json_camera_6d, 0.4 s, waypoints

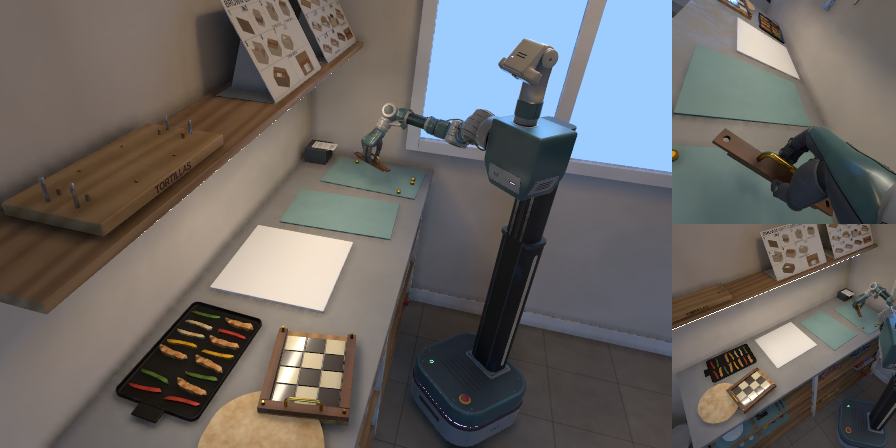R 160 -285 2126, -4 84 53, -78 31 -55, 18, tips 15 29 124, 23 62 126, 6 63 125, -10 41 57, -22 41 52. Base. Camera 1009, 3 -84 -53
{"arm": {"position": [0.160, -0.285, 2.126], "rotation": [0.630, 0.437, -0.642, -0.775, 0.309, -0.551], "gripper": 0.018, "thumb": [0.015, 0.029, 0.124], "index": [0.023, 0.062, 0.126], "middle": [0.006, 0.063, 0.125], "ring": [-0.010, 0.041, 0.057], "little": [-0.022, 0.041, 0.052]}, "base": [0.000, 0.000, 0.000]}

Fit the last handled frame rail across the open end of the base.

{"arm": {"position": [0.161, -0.289, 2.124], "rotation": [0.630, 0.435, -0.643, -0.776, 0.309, -0.550], "gripper": 0.004, "thumb": [0.017, 0.052, 0.116], "index": [0.022, 0.049, 0.121], "middle": [0.005, 0.052, 0.120], "ring": [-0.010, 0.042, 0.056], "little": [-0.021, 0.041, 0.052]}, "base": [0.000, 0.000, 0.000]}
